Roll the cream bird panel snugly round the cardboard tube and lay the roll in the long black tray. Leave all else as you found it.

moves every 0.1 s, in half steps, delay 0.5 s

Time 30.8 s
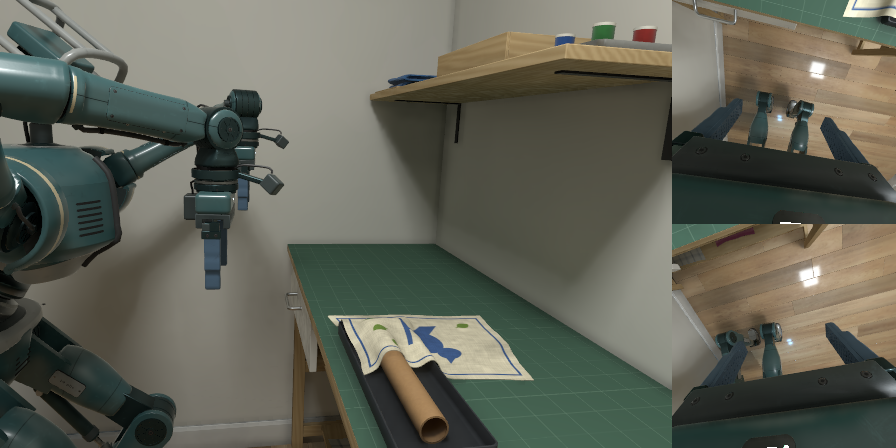C511 R453556427500600500515500401110e398491376 L447543516500600499514499401110e409499580

hold
B503500500
B511501501
B521503501
B532504502
B542505502
B551506503
B557506503
B562507504
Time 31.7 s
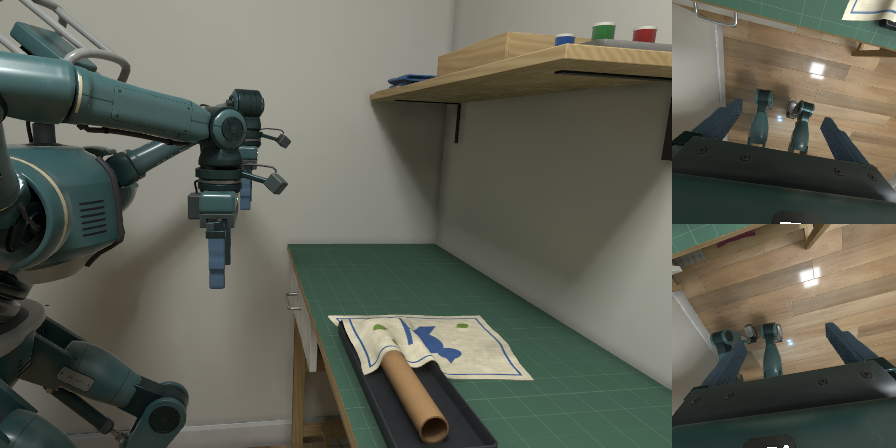C511 R457556428500600500515500401110e403491377 L451543517500600499514499401110e413499582

B565508504
B566508504
B566507504
B564507503
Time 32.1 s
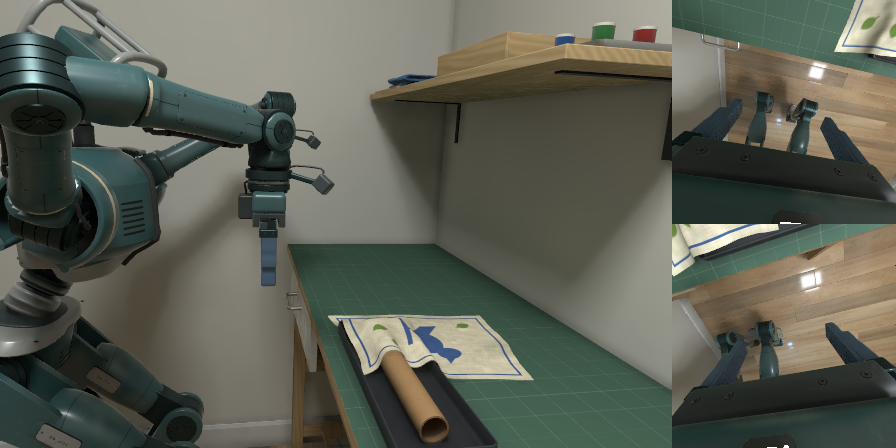C511 R475556433500600500515500401110e417491381 L468543522500600499515499401110e427499586

B561507503
B555507503
B548506503
B539504502
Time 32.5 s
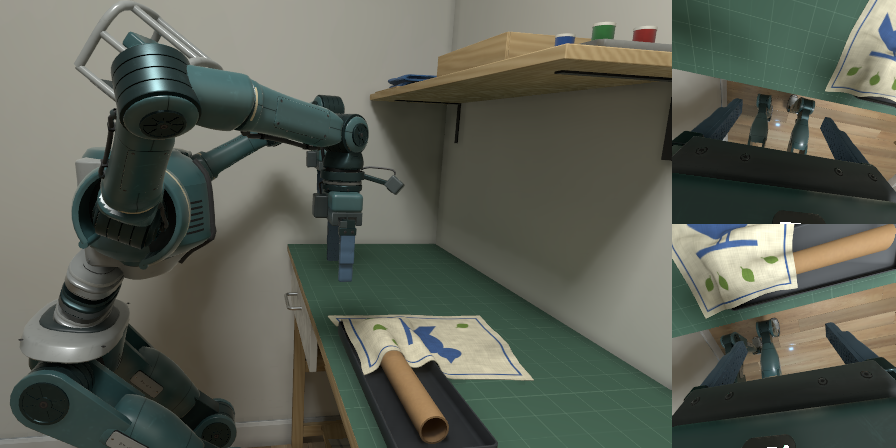C511 R507556443500600500517500401110e453491392 L498543532500600499516499401110e459499596

B530503502
B519502501
B509501501
hold
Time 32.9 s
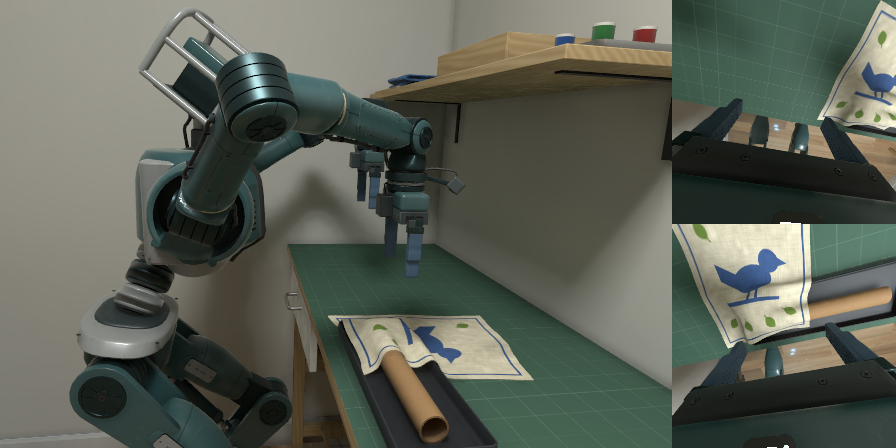C511 R531556451500600500518500402110e477491399 L522543540500600499517499401110e482499604

hold
hold
hold
hold
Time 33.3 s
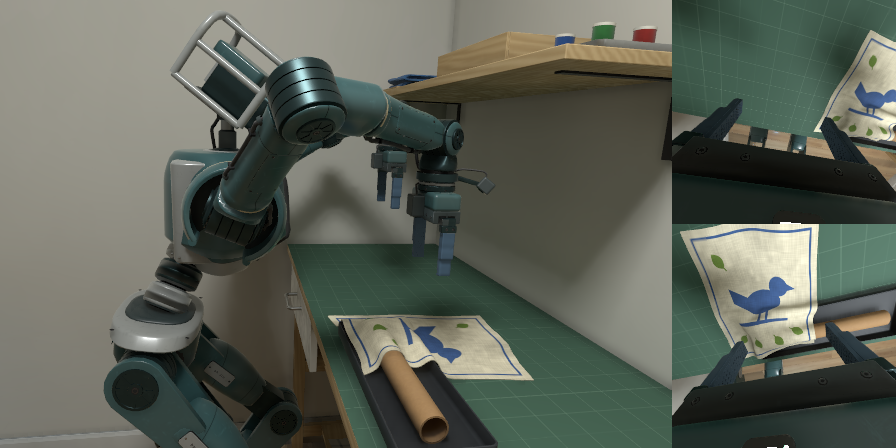C511 R540556454500600500518500402110e486491402 L530543543500600499518499402110e490499606

L499500497
L496502491496500503500
L493504480491500504500
L488508468485500506500e502502501
L482510458480500507500e500500500
L478508446475498511500e503506499
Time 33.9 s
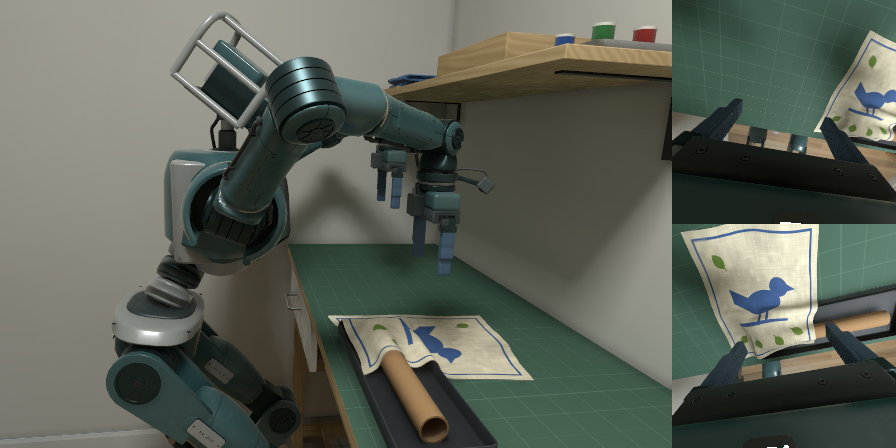C511 R540556454500600500518500402110e487491402 L530543543500600499518499402110e490499606

L472506436471496516500e506508497
L466502426466494520500e508510498
L461496418462492522500e508512498
L459488410457488527500e508512498
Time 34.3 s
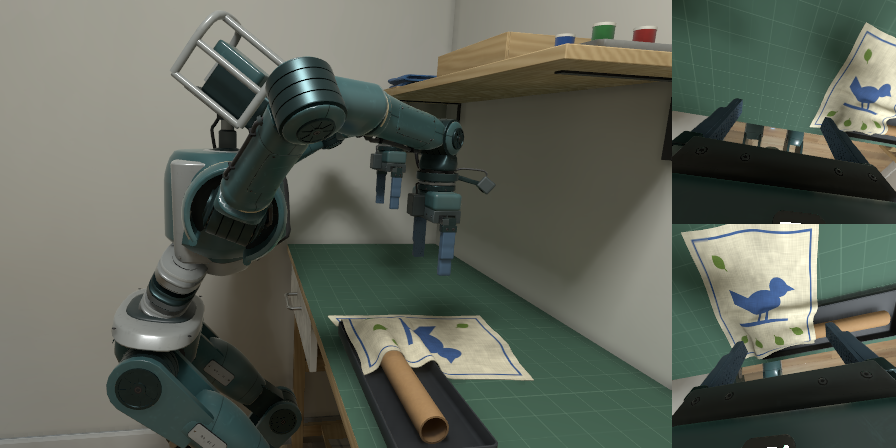C511 R540556454500600500518500402110e487490402 L529544539497600493518494402110e491500606

L456478406456484530500e510514499
L457468405453480535500e510516499
L460456404451476541500e511518497
L467446408453472547500e511520497
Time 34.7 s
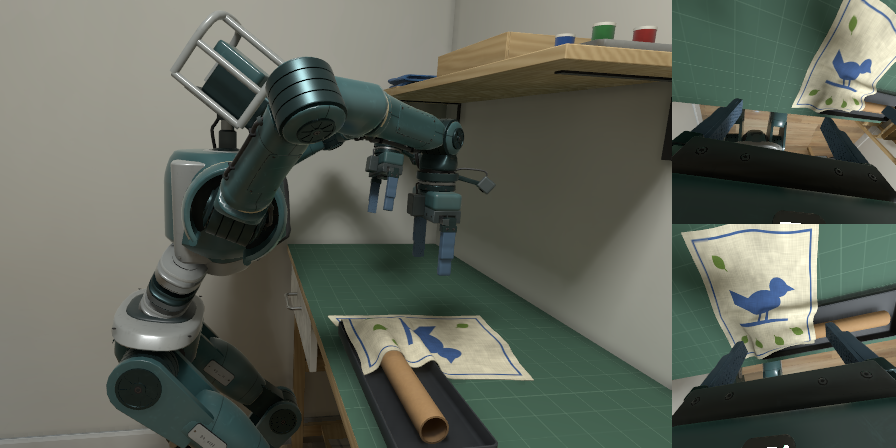C511 R540556454500600500518500402110e487491402 L521545523485594469524473407110e493502605

L478438412454466552500e511520497
L492432420456462558500e513522498
L510434430459458564500e514524496
L527440440463454569500e512522495
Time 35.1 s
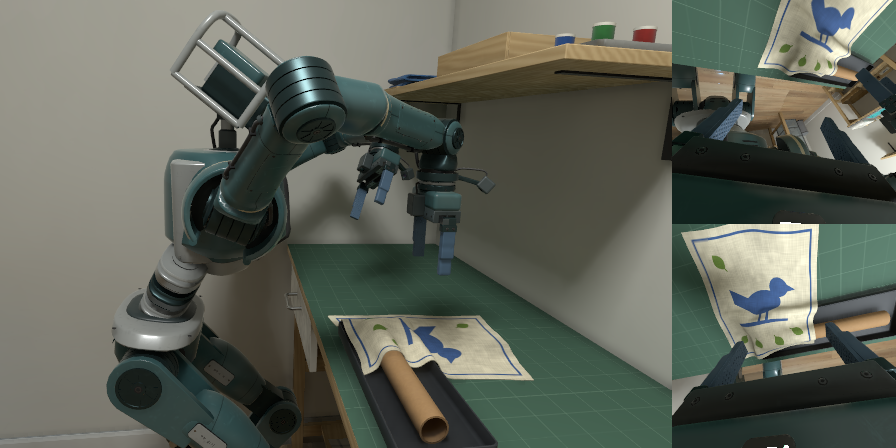C511 R540556454500600500518500402110e487490402 L513540506473577442541454421110e494504605

L544454451469450575500e512524495
L560470463476448579500e512526495
L569494475483446582500e512528495
L573522484490446584500e512528495
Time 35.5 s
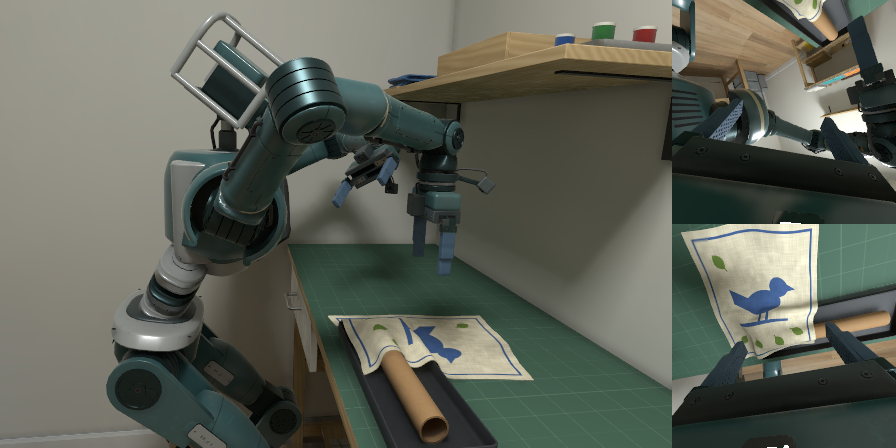C511 R540555454500600500518500402110e487490402 L509526485469535412579458456110e498509603

L571550496498446586500
L561580507506446586500e510526494
L547604515514448586500e511528492
L527624525521450585500e511528492
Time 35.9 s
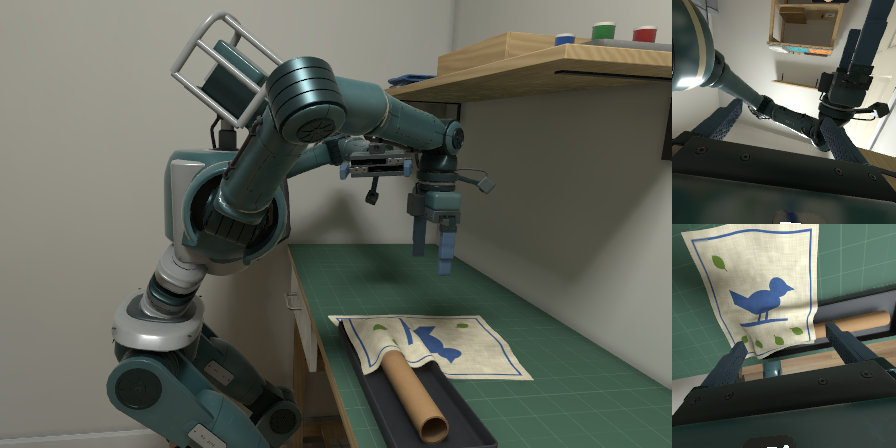C511 R540556454500600500518500402110e487491402 L519518475495506400600506495110e500514602

L511632534528452585500e510520490
L501632542531452584500e510514483
L505620544533446580500e513506473
L524596543530436577500e517496454
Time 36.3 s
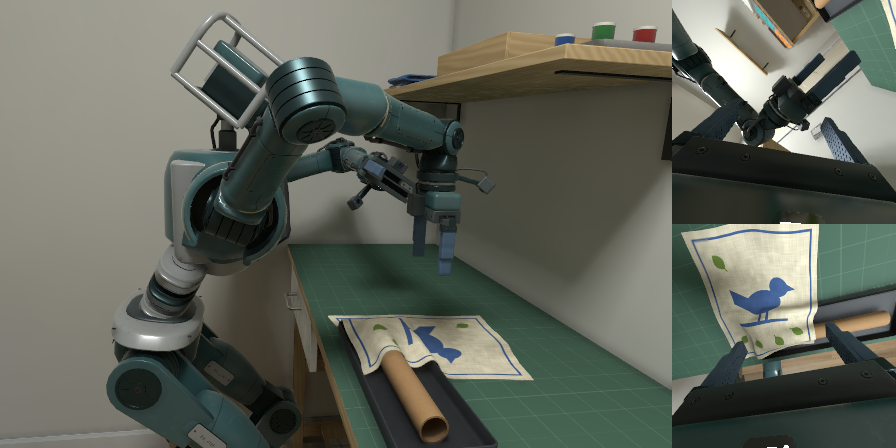C511 R540556454500600500518500402110e487491402 L533531475530515406571563532110e502520601

L543564538525428569500
L549540532522428558500
L538522526518432549500
L525512521517436544500
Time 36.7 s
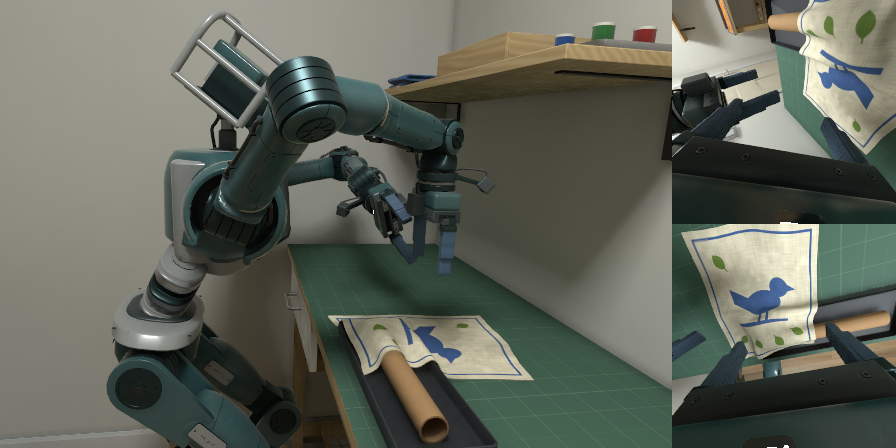C511 R540556454500600500518500402110e487491402 L535559483539556427505578562110e505524597

L514506520515440538500
L505500516515444534500
L498496512515450531500e500484454
L493494508512456527500e499482458
